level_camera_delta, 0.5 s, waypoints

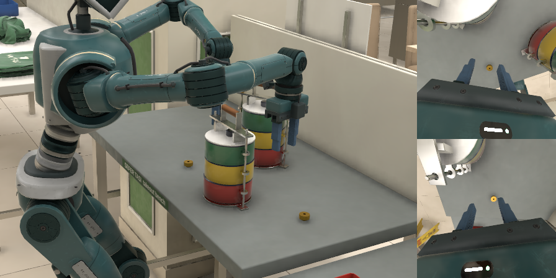R 204 572 1500, -1 100 -1, 72 1 69, 50. L 43 613 1804, 0 100 0, -20 0 -98, 50. Base. Camera 1584, 1 35 94, 100 -3 0

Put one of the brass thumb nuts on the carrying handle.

R560632463500480500500 L500500500 B500500500
